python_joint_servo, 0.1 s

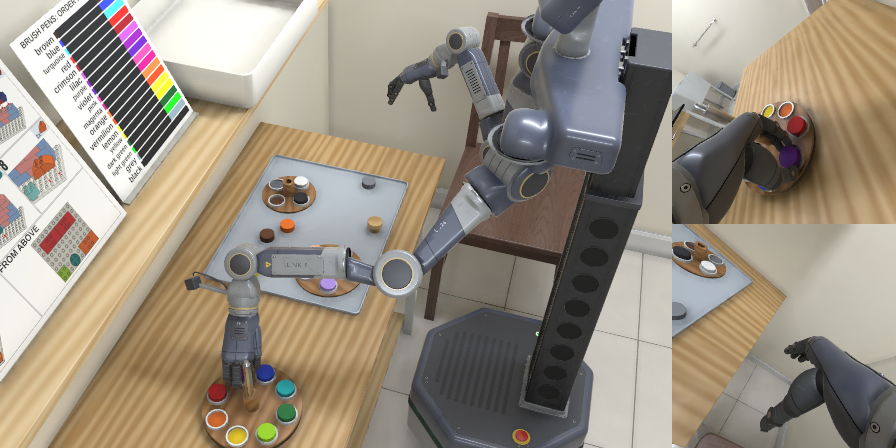R joints 6 13 33 119 16 -100 -33, 402 -341 118, 0 0 -100, 100 0 0, 96, tips 15 -12 123, 21 106 124, 4 106 125, -13 107 122, -28 104 102. L joints 44 61 -57 39 11 -87 95, 536 565 39, 0 0 -100, 26 -97 0, 29, tips 15 -23 125, 24 -67 126, 6 -68 126, -10 -42 57, -22 -41 52. Torso joints 556. Base. Camera 63 1384 1357, 22 -68 -70, -95 -31 0
right.servo_j([0.099, 0.219, 0.576, 2.080, 0.284, -1.742, -0.570])
right.gripper.move(0.096)
right.move_thumb(0.015, -0.012, 0.123)
right.move_index(0.021, 0.106, 0.124)
right.move_middle(0.004, 0.106, 0.125)
right.move_ring(-0.013, 0.107, 0.122)
right.move_little(-0.028, 0.104, 0.102)
left.servo_j([0.771, 1.061, -1.000, 0.674, 0.184, -1.526, 1.659])
left.gripper.move(0.029)
left.move_thumb(0.015, -0.023, 0.125)
left.move_index(0.024, -0.067, 0.126)
left.move_middle(0.006, -0.068, 0.126)
left.move_ring(-0.010, -0.042, 0.057)
left.move_little(-0.022, -0.041, 0.052)
torso.move(0.556)
base.move(0.000, 0.000, 0.000)

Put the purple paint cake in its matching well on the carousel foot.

left.servo_j([0.764, 1.065, -0.998, 0.664, 0.187, -1.529, 1.655])
left.gripper.move(0.033)
left.move_thumb(0.015, -0.021, 0.125)
left.move_index(0.024, -0.070, 0.126)
left.move_middle(0.006, -0.071, 0.125)
left.move_ring(-0.010, -0.043, 0.057)
left.move_little(-0.022, -0.041, 0.053)
